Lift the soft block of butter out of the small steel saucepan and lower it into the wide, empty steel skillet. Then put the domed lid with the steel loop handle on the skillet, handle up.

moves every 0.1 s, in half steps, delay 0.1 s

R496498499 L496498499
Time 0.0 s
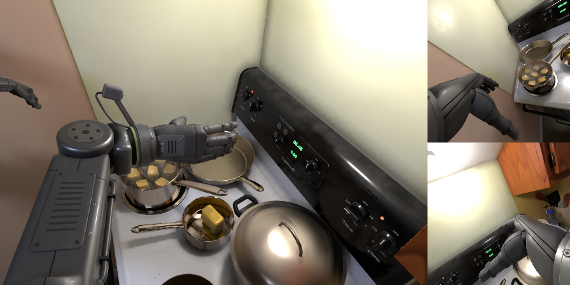C541 R496570340539535585592490462080t513490603i518589604m503590605r489590602l476588586e465562238 L393581360500600500459500409081t513510603i518411604m503410605r489410602l476412586e310523357

R496500499
R494508503501498506500
R490520511504494517500e503504505 L496500497
R483536520506490531500e507506507
R476550529508488545500e511506512
R463564537510484560500e514510514
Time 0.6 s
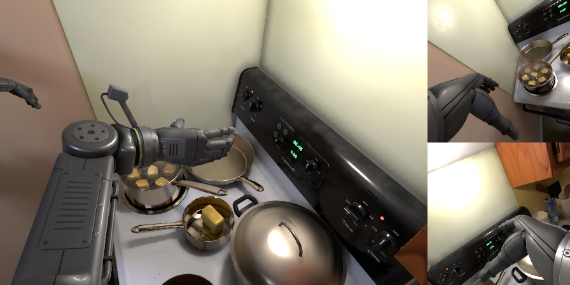C541 R495575342532537587594502465080t513490603i518589604m503590605r489590602l476588586e466563238 L393581360500600500459500409081t513510603i518411604m503411605r489410602l476412586e310524357

R452572544514484573500e516512516
R437574548520484588500e518514519
R422570552524486602500e519518521
R408560554528488617500e521522521
R402544555531494629500e523528523
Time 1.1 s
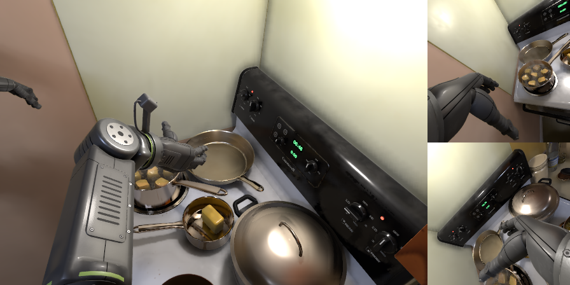C541 R482590353499533594577561480080t513490603i518589604m503590605r489590602l476588586e469565242 L393581360500600500459500409081t513510603i518411604m503411605r489410602l476412586e310523357

R402522555533502640500e523532523
R410498556536512650500e523536523
R428474555535522660500e523540523
R454456554534530668500e523546525
R487444553531540674500e521550521
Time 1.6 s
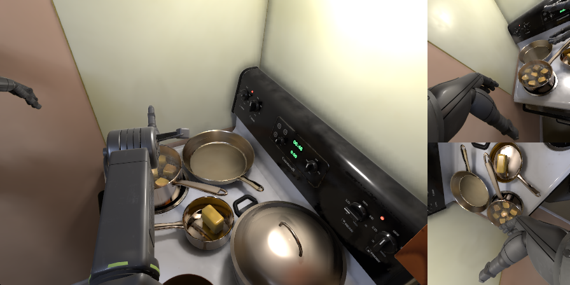C541 R463591365490496599480598502080t513490603i518589604m503590605r489590602l476588586e474571247 L393581360500600500459500409081t513510603i518411604m503410605r489410602l476412586e309523357

R521442551530548680500e521560521
R550450545527556689500e520568519
R574470536525564699500
R586502518521570703500
R585538496516572696500 Le502502500
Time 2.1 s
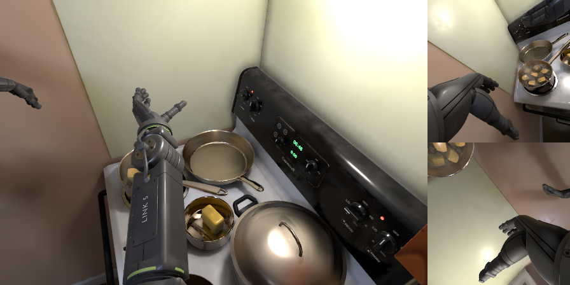C541 R473581375543497590410498543080t513490603i518589604m503590605r489590602l476588586e478583252 L393581360500600500459500409081t513510603i518411604m503411605r489410602l476412586e310523357

R573568472510570681500
R559592450504568664500
R541608433498566645500e479602479
R525614423493564628500e475584476
R509612417489560612500e472568472
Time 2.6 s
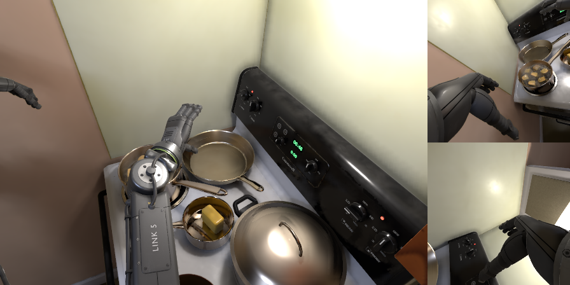C541 R487600367548559565501426567080t513490603i518589604m503590605r489590602l476588586e477605251 L393581360500600500459500409081t513510603i518411604m503410605r489410602l476412586e309523357

R497604415485554597500e472556472
R489592418485548581500e472544472
R484576425485540565500e475534474
R484560437485534550500e483522479
R484542451489524535500e486516486
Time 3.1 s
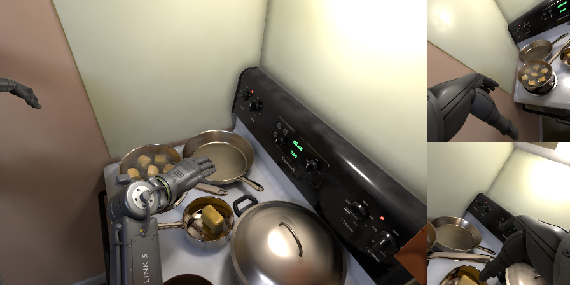C541 R486622350519587545566455560080t513490603i518589604m503590605r489590602l476588586e471618245 L393581360500600500459500409081t513510603i518411604m503411605r489410602l476412586e309523357

R488524470491516521500
R492512485
hold
hold
R496498497500500500500
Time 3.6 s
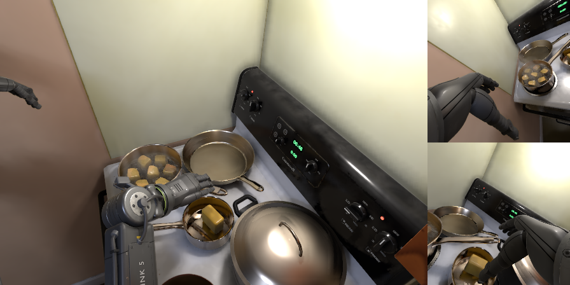C541 R484627344511591539576467555080t513490603i518589604m503590605r489590602l476588586e469620243 L393581360500600500459500409081t513510603i518411604m503410605r489410602l476412586e309524357

hold
hold
R498516500t500504501i500498501m500499500r500497500l500498501
R502536502t500515503i500492502m500496500r500494500l500496502
R503554505t500504501i500496501m500495500r500496500l500497502
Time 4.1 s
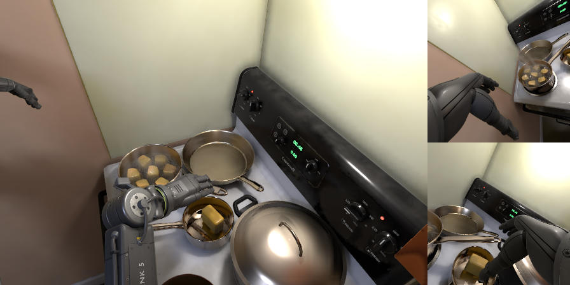C541 R484628344511591539577467555080t513492604i518588605m503589605r490588602l476586587e469620242 L393581360500600500459500409081t513510603i518411604m503411605r489410602l476412586e309524357

R503564505t500504500i500495500m500495500r500495500l500497502
R501568504t500501499i500497499m500495500r500495500l500495502
R501568504i500496499m500495500r500495500l500496502e483522492
R503570505t500503500i500495500m500495500r500495500e483522494
R503568505t500504500i500494500m500495500r500495500l500496502e482524496
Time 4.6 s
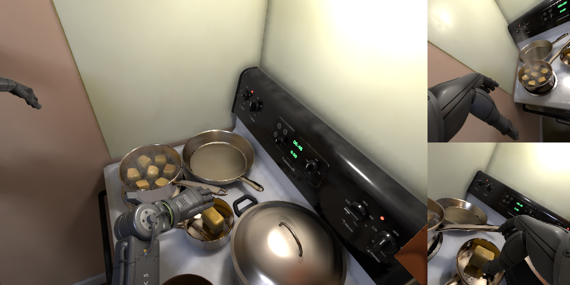C541 R486642346511591539576467555067t513500605i518579605m503581605r490580602l476581590e465625241 L393581360500600500459500409081t513510603i518411604m503411605r489410602l476412586e309524357

R501562504t500504500i500494500m500495500r500495500l500497501e484524498
R502550502t500504500m500495500r500496500l501496502e486520500
R500530502t500503500i500497500m500499500r500497500l500497501e492512499
R498514500t501517499i500491500m500496500
Rt500502500i500499500m500499500
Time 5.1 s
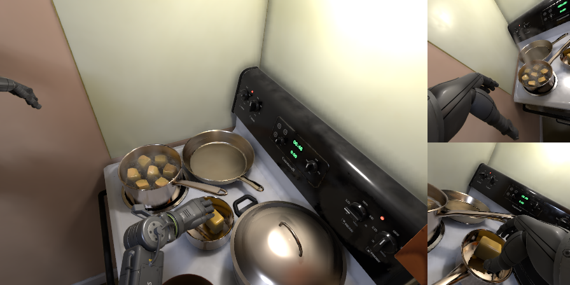C541 R487654347511591539576467555055t513506605i518571605m503575605r490573602l477575592e462630241 L393581360500600500459500409081t513510603i518411604m503411605r489410602l476412586e310523357

Ri500503500m500498500
Rt499493500
hold
hold
hold
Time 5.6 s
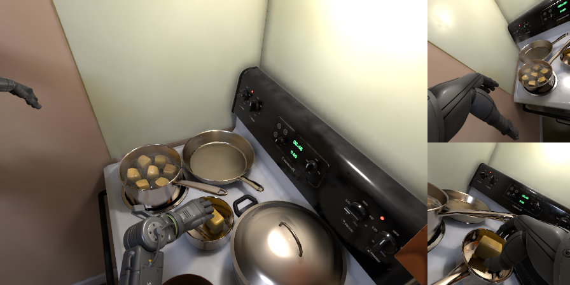C541 R486654347511591539577467555053t512507605i518572605m504572605r490573602l477574592e462630241 L393581360500600500459500409081t513510603i518411604m503411605r489410602l476412586e310523357

R496496497
hold
R496496497
hold
hold
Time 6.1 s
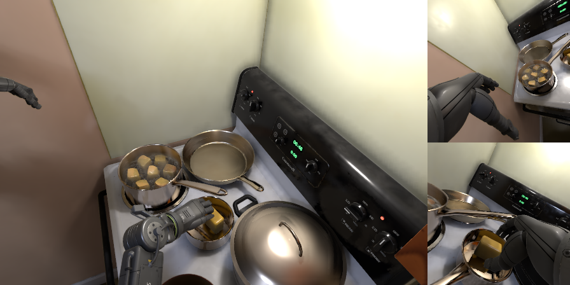C541 R486654346511591539577467555053t512506605i518572605m504572605r490573602l477574592e462630240 L393581360500600500459500409081t513510603i518411604m503411605r489410602l476412586e310523357

R503510506
R511524512
R520536519
R527542524
R532540529
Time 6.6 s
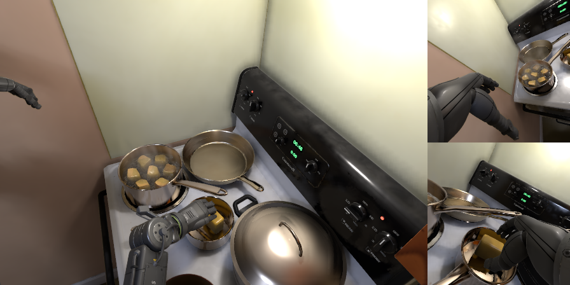C541 R489658349511591539576467555053t512506605i518572605m504572605r490573602l477574592e462631242 L393581360500600500459500409081t513510603i518411604m503411605r489410602l476412586e310523357

R534536531
R532530529
R529526526
R522524519
R513524512
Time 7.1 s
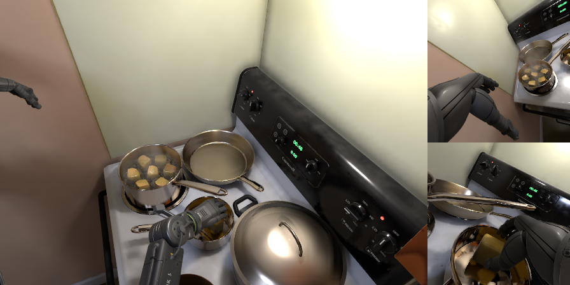C541 R496666355511591539576467555053t512506605i518572605m504572605r490573602l477574592e463635249 L393581360500600500459500409081t513510603i518411604m503411605r489410602l476412586e310523357

R505524507
R502522502
hold
R498506500
hold
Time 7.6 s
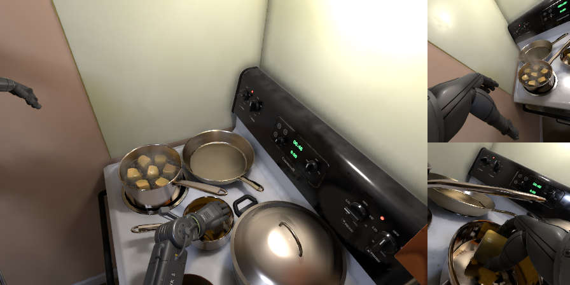C541 R498671356511591539576467555053t512506605i518572605m504572605r490573602l477574592e462638251 L393581360500600500459500409081t513510603i518411604m503411605r489410602l476412586e310523357

Rt500503500i500496500m500497500r500497500l500498500
Rt500508500i500491500m500492500r500492500l500492500
Rt500512500i500488500m500488500r500488500l500489500
Rt500501500i500499500m500498500r500494500l500494500
Rt500505500i500498500m500499500r500495500l500495500
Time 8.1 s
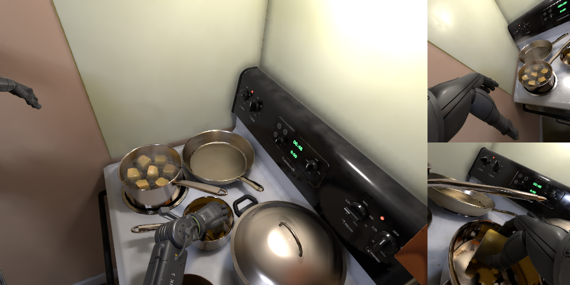C541 R498671357511591539576467555037t512513605i518563605m504563605r490564602l477565592e462638251 L393581360500600500459500409081t513510603i518411604m503410605r489410602l476412586e310523357

Rt500506499i500498500r500495500l500496500
Rm500498500
Rt500506499i500497500
Rm500498499r500496500l501498500
Rt500506499
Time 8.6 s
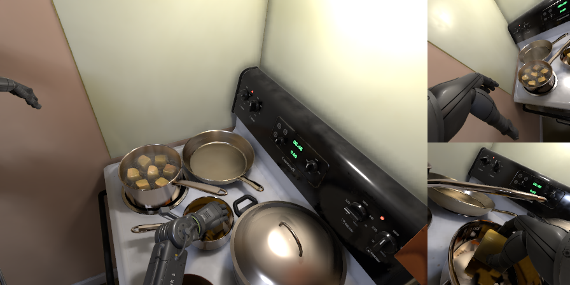C541 R498671357511591539576467555036t513514605i517563605m504563605r489561603l476561592e462638251 L393581360500600500459500409081t513510603i518411604m503410605r489410602l476412586e310523357

Ri500497500m500499500l501498500
Rr500497499
Rt499507499
R493492493i500497499m500499500r500497499l500498500e505490493
R484480486502500500500
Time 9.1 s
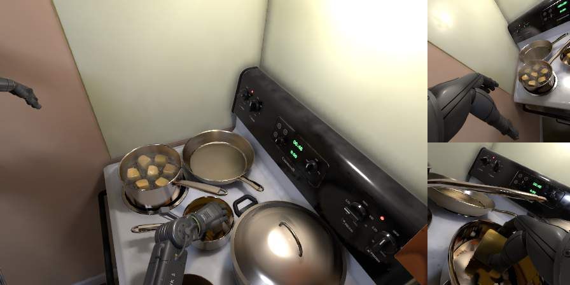C541 R498671356511591539576467555035t514514604i517562606m504562605r489560603l477560592e462638251 L393581360500600500459500409081t513510603i518411604m503411605r489410602l476412586e310523357

R473464476
R464450469i500497500
R462440467
R464432469
R469432476
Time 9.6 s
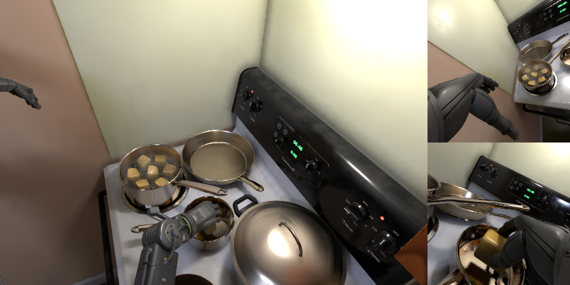C541 R492662351511591540577466555034t513515604i517562605m504561605r489559602l476559592e463634246 L393581360500600500459500409081t513510603i518411604m503410605r489410602l476412586e309523357

R476440481
R484456488
hold
hold
R496494497
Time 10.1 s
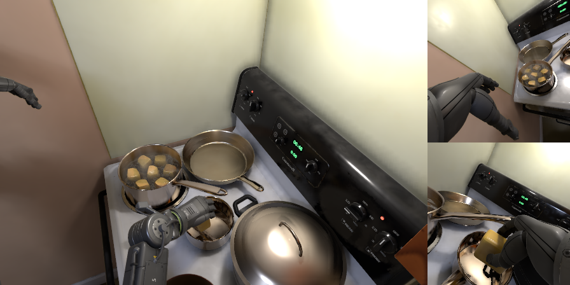C541 R489653348511591540577467555034t513515604i517561605m504561605r489559602l476559592e464629242 L393581360500600500459500409081t513510603i518411604m503411605r489410602l476412586e310523357

Rr500497500e506490499
hold
hold
hold
R492478501t500507499
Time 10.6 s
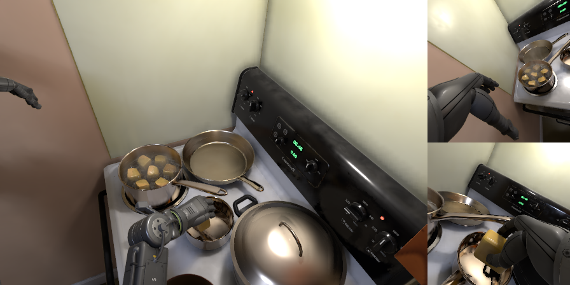C541 R489652348511591540577467555034t513515604i517561605m504561605r489558603l476559592e464628242 L393581360500600500459500409081t513510603i518411604m503411605r489410602l476412586e309523357

R487454504
R482420512
R479400519
R481402534e554432546
R486420546e559410553
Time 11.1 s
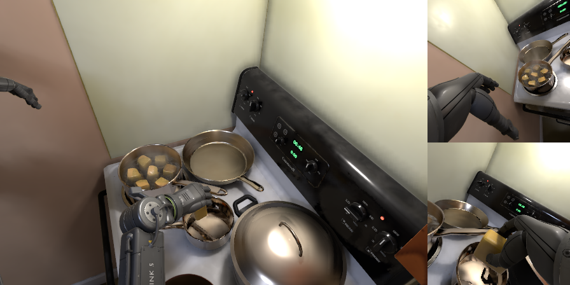C541 R486639351511591540577467555034t514515604i517561605m504561605r489558603l476559592e468624245 L393581360500600500459500409081t513510603i518411604m503410605r489410602l476412586e309523357

R495434554e557394556
R508450562500502500500e537456570
R518468577e515534595
R523486600500502500500e500582621
R526500619m500499500
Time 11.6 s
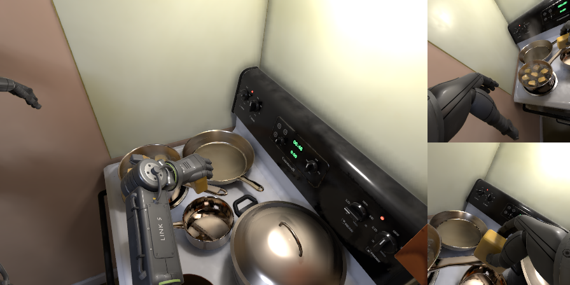C541 R488628364511591540577467554034t514515604i517561605m504561605r489558603l476559592e478612258 L393581360500600500459500409081t513510603i518411604m503411605r489410602l476412586e310523357

R527510631
R528520633500500498500
R531526631
R531536627502502498500
R532550621502502498500
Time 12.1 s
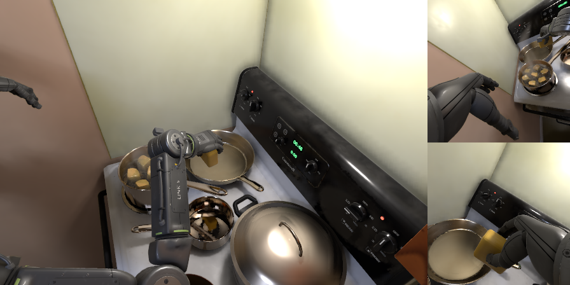C541 R495633392511592538578468554034t514515604i517561605m504561605r489558603l476559592e475626288 L393581360500600500459500409081t513510603i518411604m503411605r489410602l476412586e309523357

R531568613
R528582603502502498500
R528594593
R523602580500502498500l501499500
R518602563
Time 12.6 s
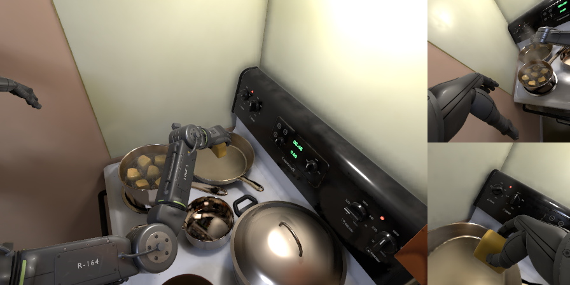C541 R503649415511592539578468553034t514515604i517561605m504561605r489558603l476559592e465629310 L393581360500600500459500409081t513510603i518411604m503411605r489410602l476412586e310523356

R512594546
R507572525
R501552510
R498538500
R496528497
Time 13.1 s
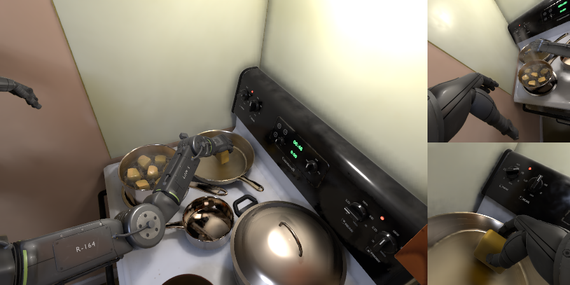C541 R505666423512592538578468553033t514515604i517561605m504561605r489558603l477558592e457629322 L393581360500600500459500409081t513510603i518411604m503411605r489410602l476412586e310523356

hold
hold
R496504497
hold
hold
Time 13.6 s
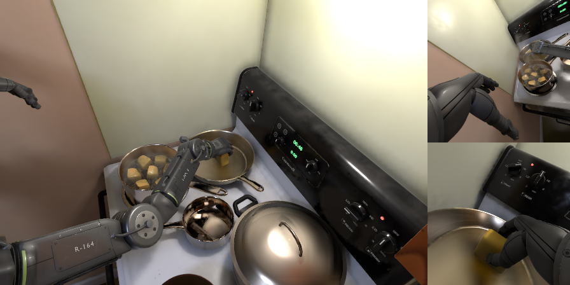C541 R505668423512591539578467553033t514515604i517562606m504561605r489558603l477558592e456630323 L392581360500600500459500409081t513510603i518411604m503410605r489410602l476412586e310523356

R498498498
hold
hold
hold
hold
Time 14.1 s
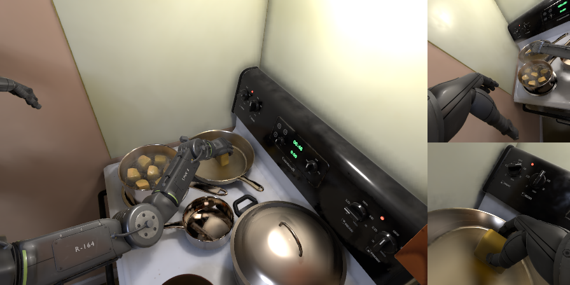C541 R505668423512592538578467553033t514515604i517562606m504561605r489558603l477558592e456630323 L393581360500600500459500409081t513510603i518411604m503411605r489410602l476412586e310523357

hold
hold
hold
hold
Rt499504500i500499500m500501500r501501500l500502500
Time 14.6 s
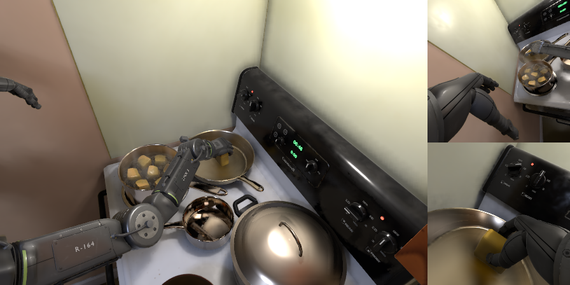C541 R505668423512592538578467553033t514516604i517562606m504561605r489558603l477558592e456630323 L392581360500600500459500409081t513510603i518411604m503411605r489410602l476412586e310523356

Rt499498500i500504500m500505500r501507500l500508500
Rt498494500i500508500m500509500r500510500l500511500
Rt499493500i500507500m500508500r500510499
Rl500506499
Rt500497500l500504499
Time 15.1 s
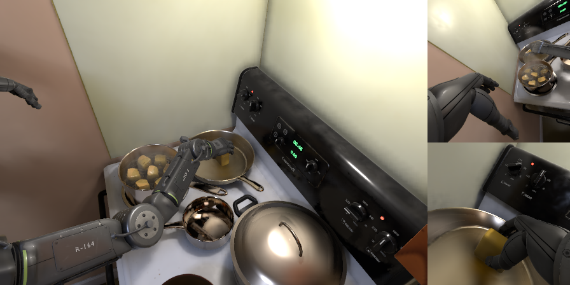C541 R505668423512592538578468553047t513510604i517569606m504570605r489569602l477569592e456630323 L393581360500600500459500409081t513510603i518411604m503410605r489410602l476412586e310523356

hold
hold
hold
R496480497
R495462493502500498500
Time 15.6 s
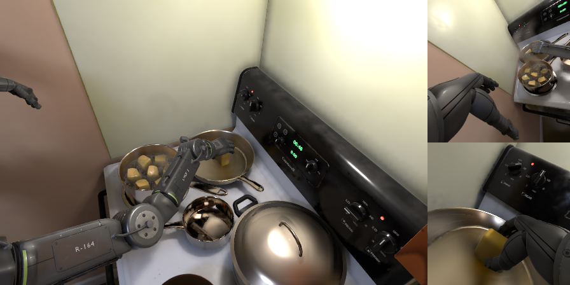C541 R505668423512592538578467553049t513508604i518570606m504570605r490571602l477572591e456630323 L393581360500600500459500409081t513510603i518411604m503411605r489410602l476412586e310523356

R499438478
R508422457500502498500t500501500
R517412434498502498500
R524408414499504494500r500499500l500499500
R530408401499508490500t500501500i500499500m500499500
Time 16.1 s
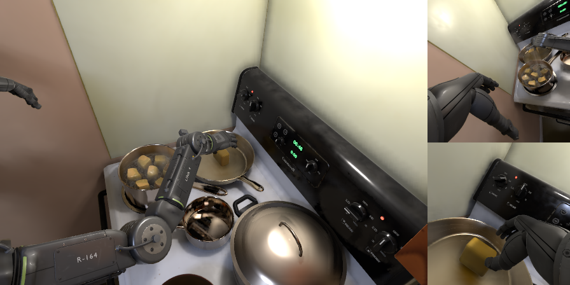C541 R507654416514591539579466552049t513509604i518570606m504570605r490571602l477572591e462630315 L393581360500600500459500409081t513510603i518411604m503410605r489410602l476412586e310523356

R530410395500510488500t500502500i500498500m500498500r500498500l500498500
R531416391498512486500t500505500m500499500e546480411
R530424385496512483500t500502500m500498500r500498500l500498500e545474407
R531436379496514483500t500503500i500498500m500499500l500499500
R531444375498514484500t500504500i500497500m500498500r500498500l500499500
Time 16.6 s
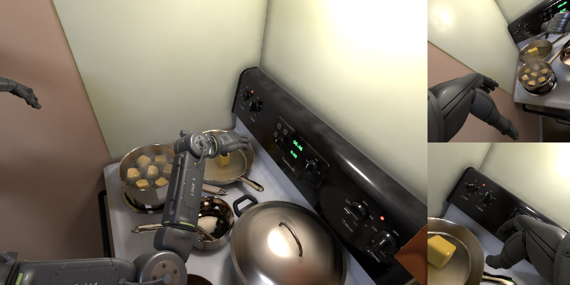C541 R515636393526589536578458546043t513512604i517568606m504568605r490568602l477569591e472628296 L393581360500600500459500409081t513510603i518411604m503411605r489410602l476412586e310523357

R532450371498514484500t500501500i500499500m500499500r500499500
R530456369498514484500t500504500i500498500m500498500r500498500l500498500
R530458369496514483500t500499500i500499500m500498500r500499500
R530460371496514483500t500499500i500498500m500498500r500498500l500498500e517406375
R528464383496512485500m500498500e512380385
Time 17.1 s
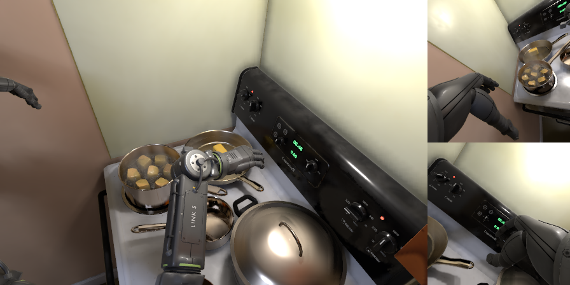C541 R522626365541586532577449538038t513515604i517566606m504566605r490566602l477567591e478620270 L393581360500600500459500409081t513510603i518411604m503410605r489410602l476412586e309523357

R524468396498510486500e507322404
R518474412498508488500i500499500m499500500r500499500l500499500e494268439
R519482406498508488500t500501500m500499500e475268462
R528490387498510488500e458316470
R538504372497512490500
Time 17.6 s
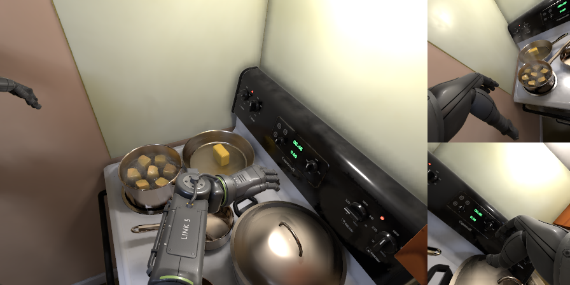C541 R528621343552581528574441534037t513514604i517564606m503564605r490564602l477566591e478581251 L393581360500600500459500409081t513510603i518411604m503411605r489410602l476412586e309523357

R541514374499510492500
R534518398499506496500
R524516427
R512510459
hold
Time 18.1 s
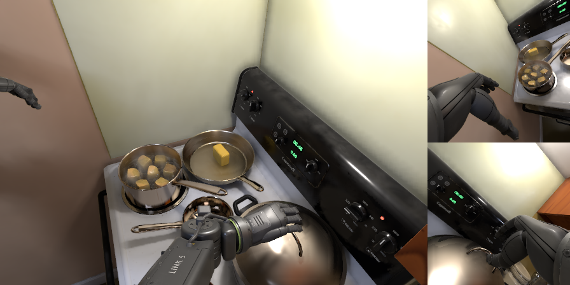C541 R536624321557579525572438530036t513515604i517564606m504564605r490564602l477566591e470564244 L393581360500600500459500409081t513510603i518411604m503411605r489410602l476412586e310523357

hold
hold
hold
hold
R511512506t500501500i500498500r500497500l500497500
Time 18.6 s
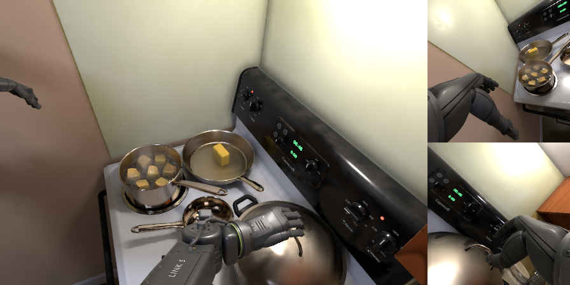C541 R536624320557579524573438530036t513515604i517564606m504564605r490564602l477566591e469563244 L393581360500600500459500409081t513510603i518411604m503411605r489410602l476412586e309523357

R525526511t500507499i500495499m500498500r500495500l500495500
R532536516t500502500i500497500r500498500l500497500
R532536515t500504500i500496500m500495500r500496500l500497500
R527532512t499500500i500499500m500499500
R519524507t500509499i500495499m500498500r500498500
